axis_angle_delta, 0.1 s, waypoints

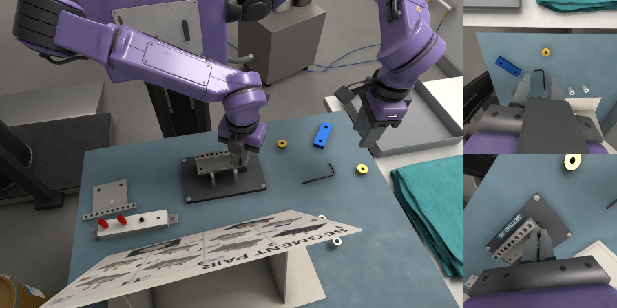R 428 136 957, -1 0 -100, 55 83 0, 8. L 480 397 1041, 0 0 -100, 98 -19 0, 38. Base. Camera 817 40 1537, -57 10 -81, 21 98 -2

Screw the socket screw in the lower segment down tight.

right position: 0.1 0.1 0.1; rotation: 0.00 -0.01 -1.00 42.9; gripper: 0.0
left position: 0.0 0.0 -0.1
base: 0.0 0.0 0.0
